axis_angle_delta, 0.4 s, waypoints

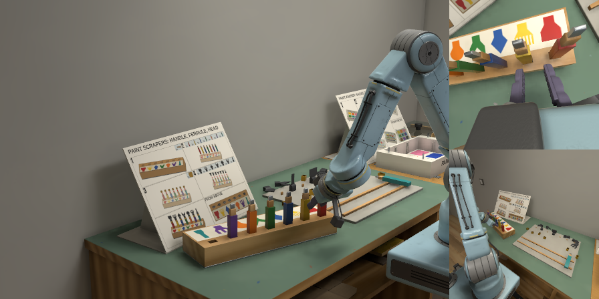R 366 294 962, 69 -20 -70, -28 -96 1, 30. Base. Camera -519 1579 1526, 66 -70 -26, -73 -69 0

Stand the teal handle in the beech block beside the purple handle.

position: -5.6 -13.9 2.3; rotation: -0.87 0.36 -0.33 25.1
base: 0.0 0.0 0.0
